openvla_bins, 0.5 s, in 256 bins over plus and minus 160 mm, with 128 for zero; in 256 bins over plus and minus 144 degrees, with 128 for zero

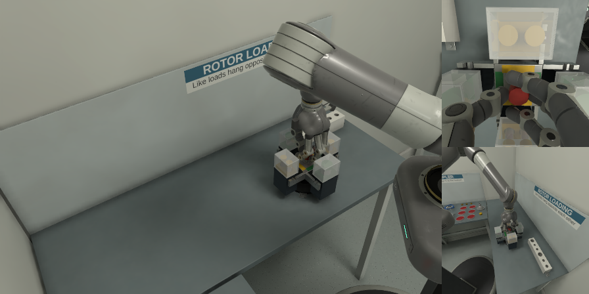R 276 14 1248, 7 76 65, 49 54 -68, 26, tips 0 -21 176, 30 -5 173, 0 28 178, -30 -4 173. Base. Camera 980, -6 -76 -65

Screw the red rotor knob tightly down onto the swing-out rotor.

130 127 128 131 156 153 19 128 128 128 128 128 128 128 128 128 128 128 128 128 128 128
